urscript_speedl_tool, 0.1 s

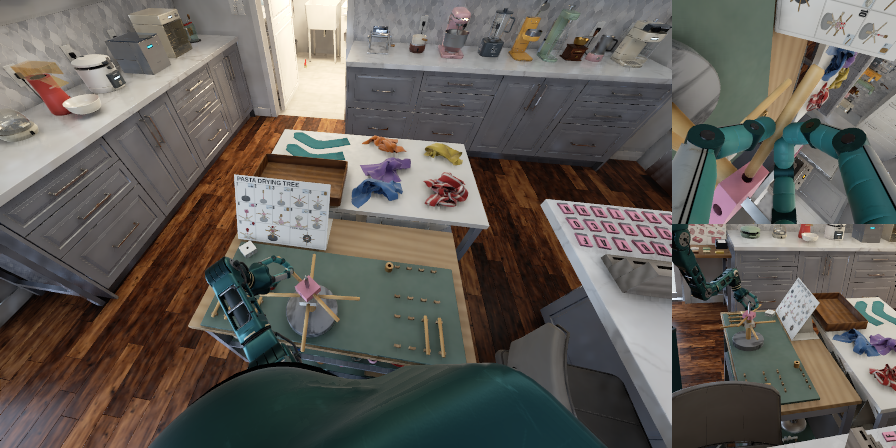R -160 721 410, 62 50 60, 36 -87 35, 6, tips 0 -18 152, 7 4 148, -7 4 148. Base. Head -35 50. Camera 935, 0 77 64, 100 0 0

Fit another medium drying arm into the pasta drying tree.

speedl(in_tool([-0.012, -0.001, -0.005, 0.00, 0.00, 0.00]), a=5)
rq_move(255)
set_thumb([0.000, 0.000, 0.000])
set_index([0.000, 0.000, 0.000])
set_middle([0.000, 0.000, 0.000])
set_base([0.000, 0.000, 0.00])
set_head([0.00, 0.00])
